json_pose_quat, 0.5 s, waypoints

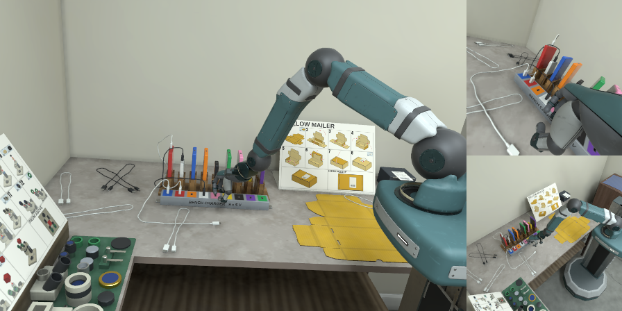R 504 -447 75, 27 6 -96, 40 -92 5, 13, tips 17 27 107, 18 67 108, 6 43 74. Base. Camera 563 747 707, -8 -93 -37, -99 5 10
{"arm": {"position": [0.504, -0.447, 0.075], "rotation": [0.004, -0.969, -0.204, -0.141], "gripper": 0.013, "thumb": [0.017, 0.027, 0.107], "index": [0.018, 0.067, 0.108], "middle": [0.006, 0.043, 0.074]}, "base": [0.000, 0.000, 0.000]}

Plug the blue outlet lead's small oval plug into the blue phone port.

{"arm": {"position": [0.503, -0.448, 0.063], "rotation": [0.001, -0.970, -0.192, -0.151], "index": [0.017, 0.067, 0.108]}}
